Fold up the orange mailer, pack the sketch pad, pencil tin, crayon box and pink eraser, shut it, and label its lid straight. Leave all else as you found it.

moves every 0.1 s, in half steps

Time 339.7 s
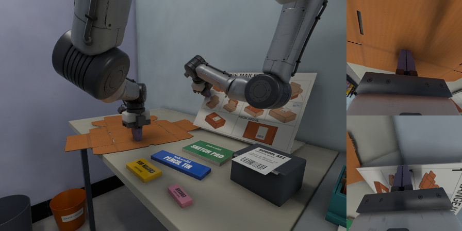C513 R542525471541573555558433546000e570512381 L465563413500600500579499561000e464495334

L494504493
L494504493
L494504493
L494504493
L494504493
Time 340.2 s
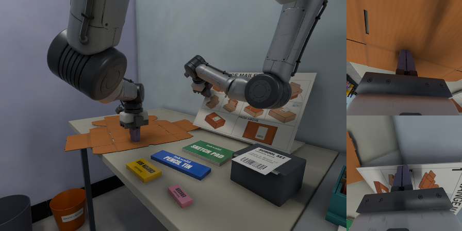C513 R542525471541573555558433546000e570512381 L463563411500600500579500561000e463496332

L494504491
L494504491
L494504491
L494504493
hold
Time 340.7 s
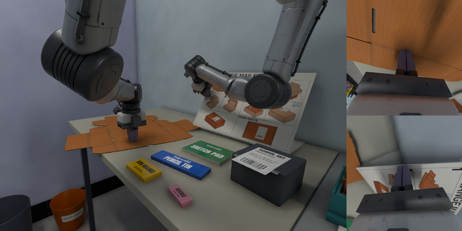C513 R542525471541573555558433546000e570512381 L461563410500600500579500561000e461496331

hold
hold
hold
R504504499
hold
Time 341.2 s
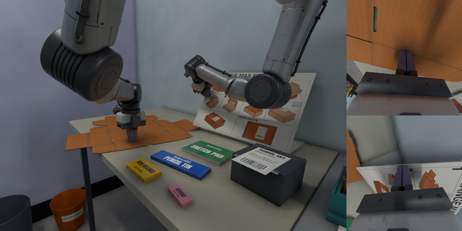C513 R542525471541573555558433546000e570512381 L461563410500600500579500561000e461496331

hold
hold
hold
hold
hold
hold
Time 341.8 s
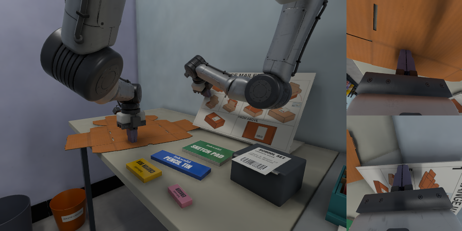C513 R542525470541573555558433546000e570512381 L461563410500600500579500561000e461496331

hold
hold
hold
hold
hold
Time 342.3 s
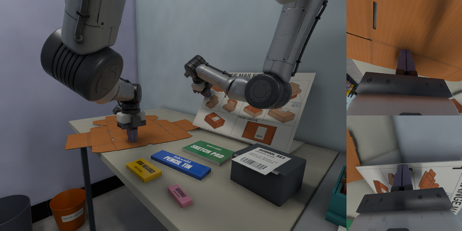C513 R543525470541573555558433546000e570512381 L461563410500600500579500561000e461496331

hold
hold
hold
hold
hold
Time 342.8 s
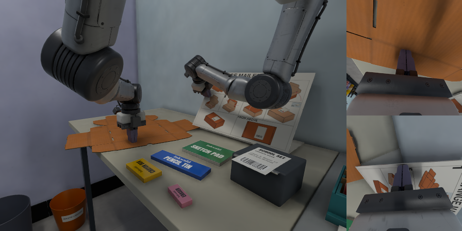C513 R542525470541573555558433546000e570512381 L461563410500600500579500561000e461496331

hold
hold
L501502498
hold
hold
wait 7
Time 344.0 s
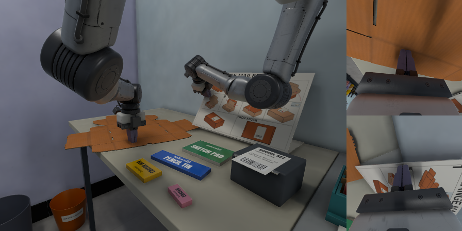C513 R543525470541573555558433546000e570512381 L461563410500600500579500561000e461496331

hold
hold
hold
hold
hold
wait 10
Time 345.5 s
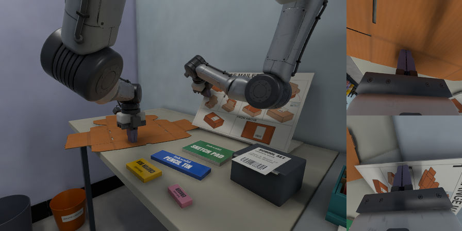C513 R543525470541573555558433546000e570512381 L461563410500600500579500561000e461496331

L501488506
L505472513
L523456525
L544454534
L567470547500498500500
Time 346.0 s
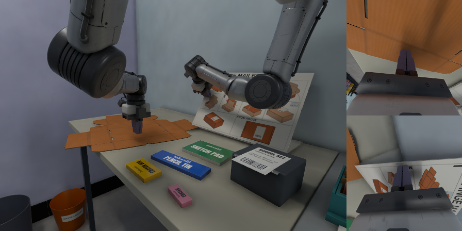C513 R542525470541573555558433546000e570512381 L467555415501600500579500561000e462495334

L582490554
L589500558e555488563
L586504557e555482564
L575518551
L564534540500498500500
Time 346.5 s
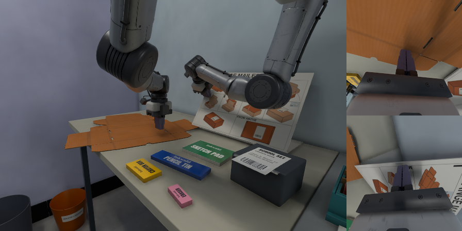C513 R543525470541573555558433546000e570512381 L487557429500600500579500562000e476491349

L540538519
L517530502
L500524490
L496518484
L494510483
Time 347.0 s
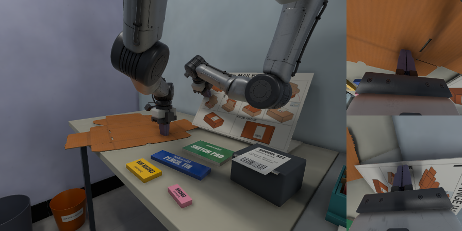C513 R543525471541573555558433546000e570512381 L491563429500600500578500562000e482491352

L487506481
L485506481
L483506484
L486506487
L489506488
